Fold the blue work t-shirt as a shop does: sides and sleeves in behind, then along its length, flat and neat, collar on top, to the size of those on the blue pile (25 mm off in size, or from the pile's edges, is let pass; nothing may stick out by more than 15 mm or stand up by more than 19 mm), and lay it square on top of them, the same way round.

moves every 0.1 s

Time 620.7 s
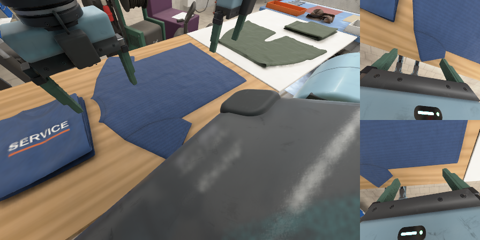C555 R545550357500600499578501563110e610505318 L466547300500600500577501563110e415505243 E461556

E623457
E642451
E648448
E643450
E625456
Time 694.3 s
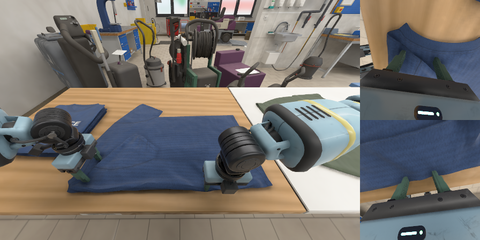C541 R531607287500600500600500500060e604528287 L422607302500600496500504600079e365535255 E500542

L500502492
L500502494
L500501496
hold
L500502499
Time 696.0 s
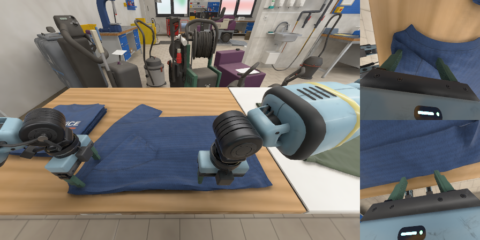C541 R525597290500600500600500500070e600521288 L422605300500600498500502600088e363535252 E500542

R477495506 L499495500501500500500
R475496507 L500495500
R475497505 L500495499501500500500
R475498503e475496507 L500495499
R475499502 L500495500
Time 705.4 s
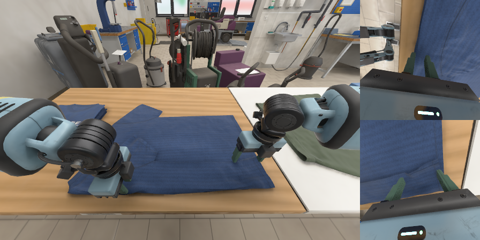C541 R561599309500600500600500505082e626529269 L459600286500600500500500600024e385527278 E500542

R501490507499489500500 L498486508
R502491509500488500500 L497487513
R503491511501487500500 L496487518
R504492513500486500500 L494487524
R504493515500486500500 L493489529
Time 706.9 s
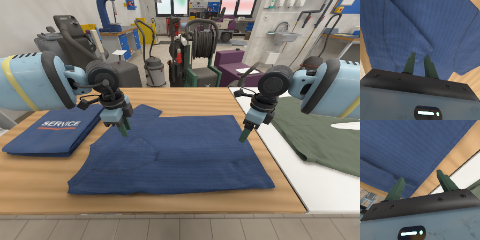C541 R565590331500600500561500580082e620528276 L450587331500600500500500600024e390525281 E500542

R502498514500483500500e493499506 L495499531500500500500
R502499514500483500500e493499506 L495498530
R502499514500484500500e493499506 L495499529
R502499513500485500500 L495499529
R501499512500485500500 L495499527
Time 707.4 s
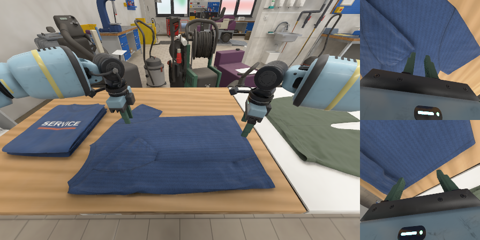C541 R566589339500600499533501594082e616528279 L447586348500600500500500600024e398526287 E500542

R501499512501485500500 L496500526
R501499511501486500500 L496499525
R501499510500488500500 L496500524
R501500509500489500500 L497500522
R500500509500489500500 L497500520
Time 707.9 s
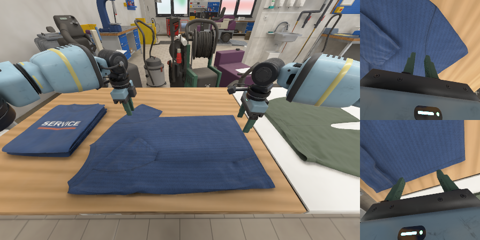C541 R567589344500600499510501600082e613529282 L445586361500600500500500600024e408528292 E500542

R500500508501490499500 L497500518
R500499507501492500500 L498500516
R501500504500495500500 L499500509
R501500501
hold
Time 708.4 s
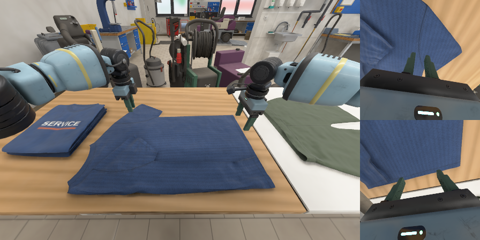C541 R567589347500600500499500600082e611530283 L444586366500600501500499600024e414530294 E500542

hold
B501500500
B509500500
L500500501 B524499500
L500502503499500500500 B539499500
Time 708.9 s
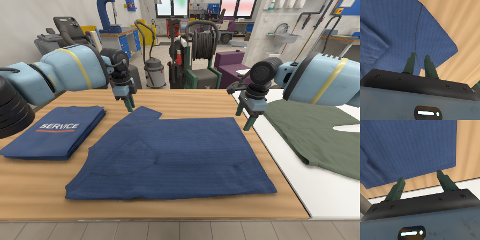C541 R567588347500600500499500600082e611530282 L444585367500600501500499600024e414530294 E500542

B550499500
B553498499
B549498499
B539499500
B523500500
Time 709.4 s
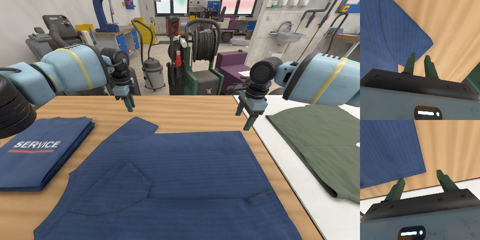C542 R567589346500600499499501600082e611530281 L444586366500600500500500600024e415530292 E500542

hold
hold
hold
hold
hold
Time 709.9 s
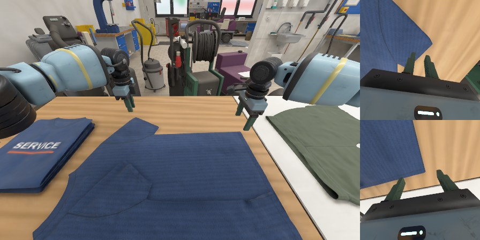C541 R567589347500600500499500600082e611530283 L444586366500600500500500600024e415530294 E500542

hold
hold
hold
hold
R500503500500500500491 L499504501
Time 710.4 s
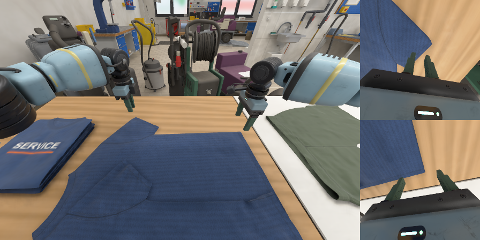C541 R567589347500600500499500600082e611530283 L444586366500600500500500600024e415530294 E500542

R501506498 L499508501500499500500
R502508497500499500491 L498511502
R502510498 L498512503500499500500
R502511498500499500491 L498513503500499500500
R502511497500499500500 L498514503500499500500
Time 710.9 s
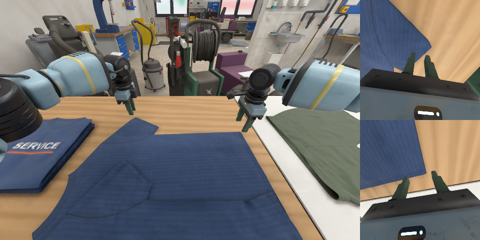C541 R568594345500600500498500600058e613532283 L443592367500600500498500600024e415533295 E500542

R502510497500499500491 L497514503500499500500
R501510497500499500500 L498513503500499500500
R501509498500499500491 L498511502
R501507499500499500500 L499509502500499500500
R501503499500499500491
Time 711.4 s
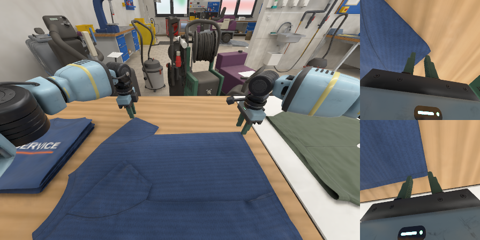C541 R568598344500600500496500600033e614534282 L442598369500600500496500600024e417537296 E500542

L500501500
R500500500500500500494
hold
L500501500
R500503500 L500504500
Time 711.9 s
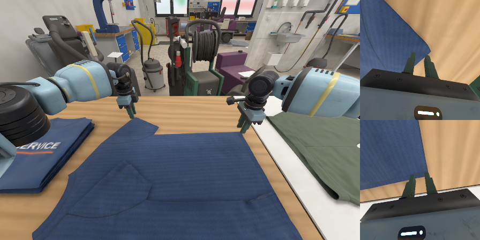C541 R568598344500600500496500600024e614535282 L442598369500600500496500600024e417537296 E500542

R500507500 L499507501
R500510500 L498509501
R500511500 L498511501
R500511500 L498512501
R500511501501501501500 L499511501500500501500
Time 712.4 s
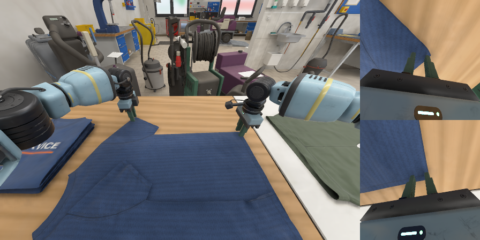C541 R568604344500600500496500600024e614537282 L441604369500600500496500600024e417540296 E500542

R500510501e500500500 L499510501
R500508500500500500500e499501501 L499508500
R499504500e498501502 L499505500
hold
hold
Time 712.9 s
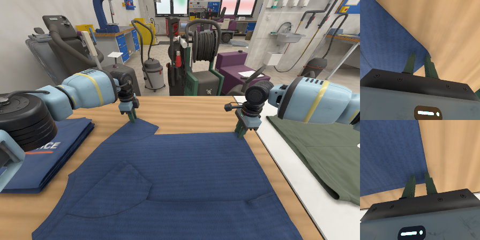C541 R568606344500600500496500600024e614537283 L441606369499600500496500600024e418542296 E500542

hold
hold
R500502500 L500501500
R500503500 L500503500
R500504500 L500504500
R500503500 L500504500
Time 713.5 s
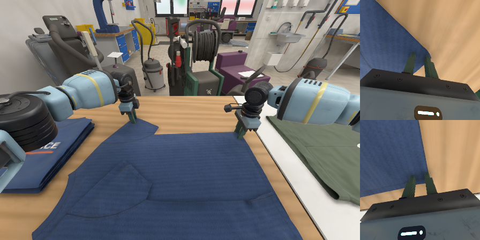C541 R568607344500600500496500600024e614538283 L441607369499600500496500600024e418542297 E500542

R500504500
hold
R500504500
L500504500
hold
L500505500
hold
L500504500
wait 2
R500504500500500500497 L500504499500500500497
R500503498 L500504498
R500503497500500500497 L500504497
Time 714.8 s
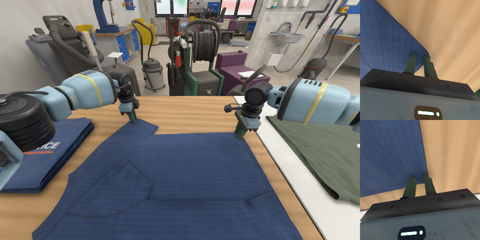C541 R568607344500600500496500600019e614538283 L441607369500600501496499600021e417542296 E500542

R501504496 L500504496499501500497
R501504496500500500497 L499504496
R500503496 L499504496499500500497
R500504497500500500497 L500504496
L500504498500500501497
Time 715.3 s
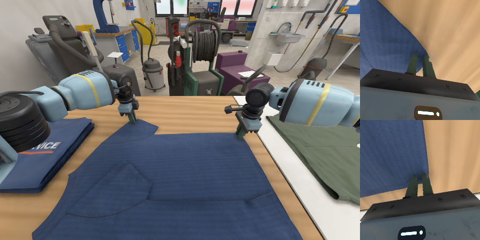C541 R568607343500600501496499600013e615538282 L441607367500600500496500600012e414542296 E500542

R500503499499500500497
L499505499499500500497
R500504500500500501497
L499504499499500500497
R501504500500500500497
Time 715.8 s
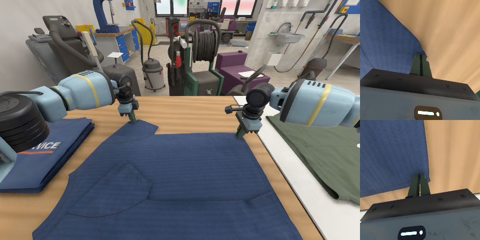C541 R568607342499600501496499600000e615538282 L441607367500600500496500600003e414542296 E500542

L500505500500500501497
hold
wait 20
R500501500 L500503500499500500500
R500499500499501500500 L500500500
R500497501 L500498499
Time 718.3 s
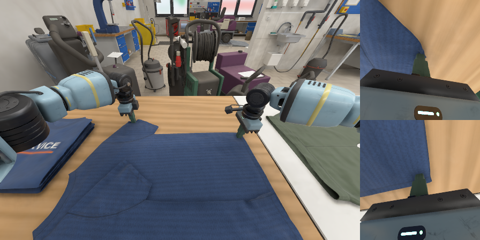C541 R568607342500600500497500600000e615538282 L441607367500600500496500600000e414541295 E500542

R500495501499500500500 L500497499499501499500
hold
L500499500500500500500
R500500500
hold
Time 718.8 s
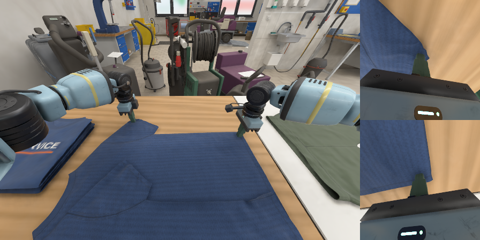C541 R568606342500600499497501600000e615537282 L441606367500600500496500600000e414541295 E500542

R500500500500500500540 L500501500500500500540
R500500500500500500540 L500501500500500500540
R500500500500500500540 L500500500500500500540
R500500500500500500527 L500500500500500500529
hold
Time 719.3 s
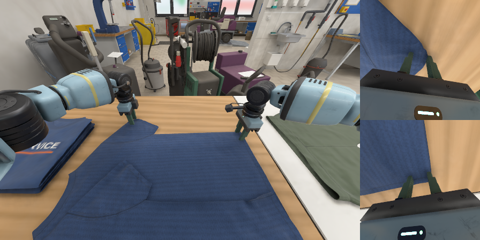C541 R568606342500600499496501600042e615537282 L441606367500600500496500600042e414541295 E500542

hold
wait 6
R500501499 L501500499
R500502498 L501501497
R500504497501500499500 L501502496
R500504496 L502503496
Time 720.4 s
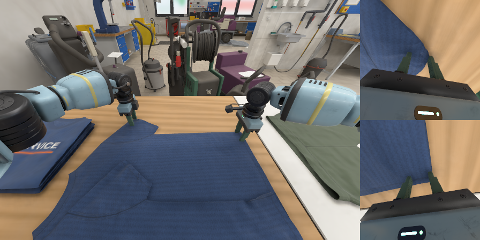C541 R568607341500600500497500600042e615538281 L441606366500600500496500600042e412541295 E500542

R500505497 L502504496
R501506497 L501506497
R500507498 L500507498
hold
R500506499
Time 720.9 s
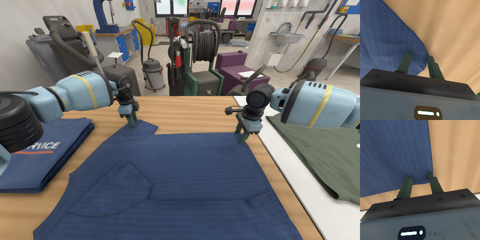C541 R568607341500600500497500600041e616538281 L442607365500600500496500600042e411541295 E500542

R500505499 L500505499
hold
R500504499
hold
L500504499
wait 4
R501504499500499500497 L500504499499500500497
R501503498 L500504498
R500504496 L500504496500500501497
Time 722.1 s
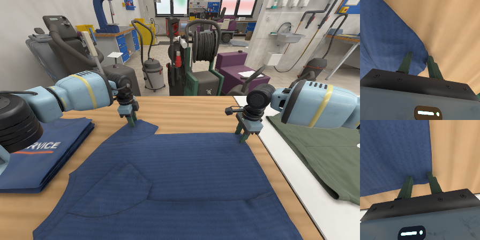C541 R568607340500600500496500600038e616538281 L442607365500600500496500600039e411541295 E500542

R500504496500501500497 L500504495
R501503495 L500504495499500500497
R501504496500500500497 L500504496
R500504496 L500505496499500500497
R500504496499500500497 L500504495
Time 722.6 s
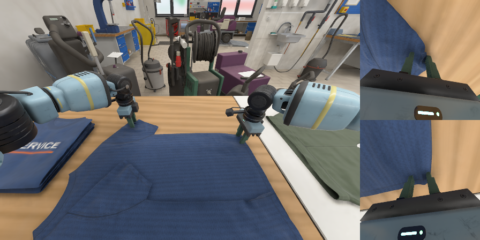C541 R568607338500600501496499600032e618538280 L442607362500600500496500600031e409540294 E500542

R500504495 L500504495500500500497
R500504495500500500497 L500504496
R501504495 L500504496499500500497
R501504497500500500497
L500504498499500500497
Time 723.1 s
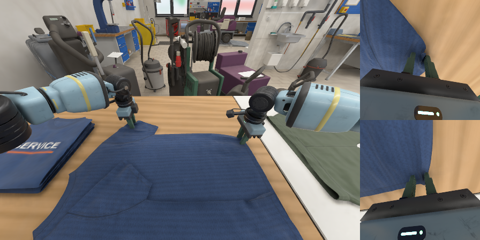C541 R568607336500600501496499600023e619538279 L442607361500600500496500600025e407540293 E500542

R501504500499500500497
L500505500500500501497
R500503500500500500497
L500504500499500500497
R500504500500500500497
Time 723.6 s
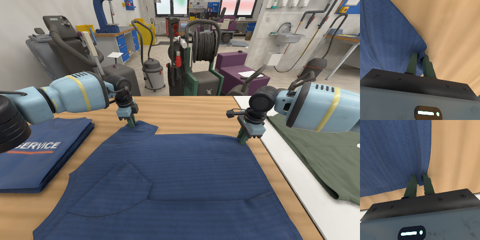C541 R568607336500600501496499600017e619538279 L442607360500600500496500600016e406540293 E500542

L500504500499500500497
R501504500499500500497
L500504500500501500497
R500504500500500500497
L499504500500500500497
